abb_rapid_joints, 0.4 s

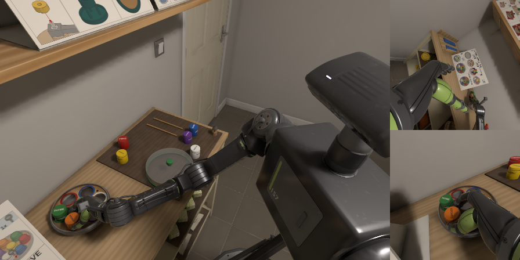R joints 38 9 -30 69 -26 -70 127, 693 -224 47, 74 13 -66, 17 -99 0, 40, tips 15 19 124, 24 74 125, 7 74 125, -10 43 56, -22 42 51. L joints -1 28 45 134 79 -79 81, 393 307 299, 45 -89 -9, -84 -45 30, 96, tips 15 12 123, 21 -106 124, 4 -106 125, -13 -107 122, -28 -104 102. Torso joints 473. Base. Camera 404 241 795, -19 -74 -64, -98 21 4
T_ROB_R: MoveAbsJ [38.4,9.2,-30.1,68.9,-26.2,-70.0,127.0], vmax, fine, tool0;
T_ROB_R: g_MoveTo 40.0;
T_ROB_R: Set_thumb [14.6,18.6,124.3];
T_ROB_R: Set_index [23.6,73.6,125.3];
T_ROB_R: Set_middle [6.6,73.7,124.9];
T_ROB_R: Set_ring [-9.9,43.3,55.7];
T_ROB_R: Set_little [-22.0,41.6,50.8];
T_ROB_L: MoveAbsJ [-1.3,28.1,45.0,134.4,79.1,-79.3,80.6], vmax, fine, tool0;
T_ROB_L: g_MoveTo 96.0;
T_ROB_L: Set_thumb [15.0,12.0,123.1];
T_ROB_L: Set_index [21.1,-105.6,124.2];
T_ROB_L: Set_middle [4.0,-106.2,125.3];
T_ROB_L: Set_ring [-12.6,-106.9,121.5];
T_ROB_L: Set_little [-28.2,-104.4,102.2];
Set_torso [472.6];
Set_base [0.0,0.0,0.0];

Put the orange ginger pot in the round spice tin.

T_ROB_R: MoveAbsJ [38.4,9.2,-30.1,68.9,-26.3,-69.9,127.0], vmax, fine, tool0;
T_ROB_R: g_MoveTo 44.4;
T_ROB_R: Set_thumb [14.5,15.1,124.4];
T_ROB_R: Set_index [24.0,76.8,125.3];
T_ROB_R: Set_middle [6.1,76.9,125.3];
T_ROB_R: Set_ring [-10.0,42.6,55.8];
T_ROB_R: Set_little [-21.7,41.6,50.8];
